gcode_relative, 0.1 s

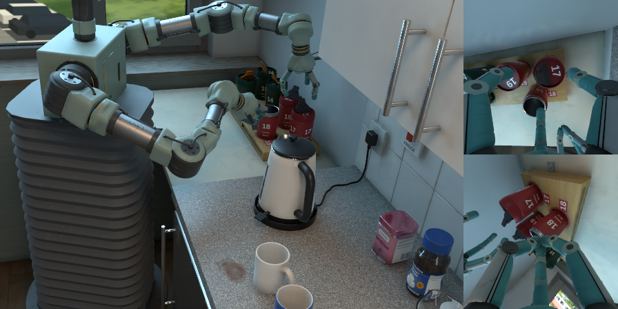R 559 164 1019, 48 68 -56, -87 27 -41, 0, tips 0 -7 147, 7 4 147, -7 4 147. L 693 266 1081, 16 16 -97, 70 -71 0, 98, tips 0 57 146, 49 -29 146, -49 -28 146. Base. Camera 624 -1485 1827, -8 86 -51, 99 13 6

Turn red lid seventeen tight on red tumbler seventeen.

T1 M100 (middle) -0.2 1.6 -0.5
T2 G91 G1 X0.4 Y0.3 Z-0.2 A0.0 B0.0 C0.0 S98.2
M100 (base) 2.1 -7.0 -0.1
